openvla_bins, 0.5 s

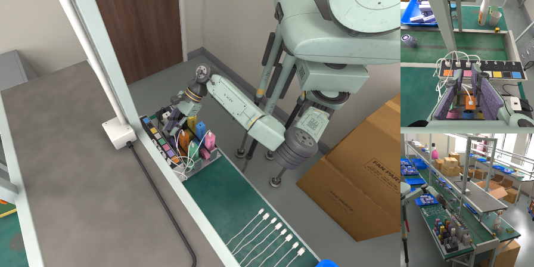R -111 -18 803, -54 74 39, -60 -67 43, 18. Base. Camera 928, 0 -57 -82

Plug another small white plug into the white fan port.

209 164 101 148 150 111 38 128 128 128
